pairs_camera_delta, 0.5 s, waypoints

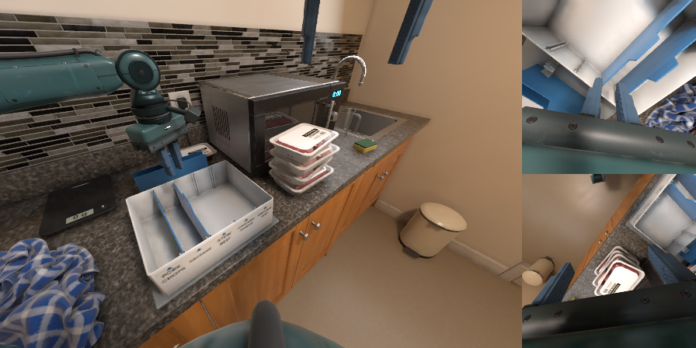R 122 -161 232, 0 80 60, -100 -1 2, 110. L -215 -16 432, 2 80 60, -34 57 -75, 21. Base. Head 1 37. Camera 1323, 0 -80 -60

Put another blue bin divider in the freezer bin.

R: position x=+0 y=+0 z=+0 | L: position x=-39 y=-37 z=+55 rotation rx=-0.4 ry=-25.5 rz=-19.1 | base forward=+0 left=+0 turn_left=+0.0 | head pan=+0.0 tilt=-0.1
